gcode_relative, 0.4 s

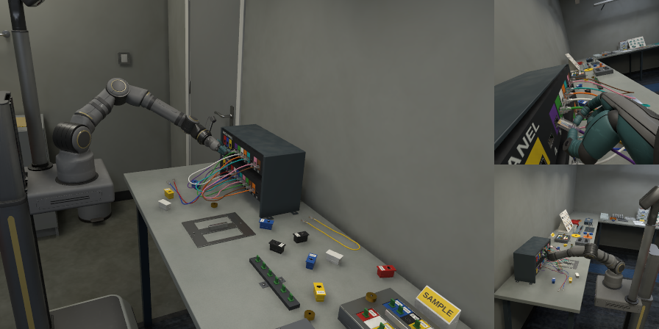R 629 -140 174, 79 -29 -54, -34 -94 1, 2, tips 15 28 91, 16 48 92, 6 38 53. Base. Camera -11 -1476 706, 44 82 -36, 89 -45 5

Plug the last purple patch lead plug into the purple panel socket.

G91 G1 X-2.0 Y0.7 Z5.2 A4.8 B14.9 C0.8 S0.1
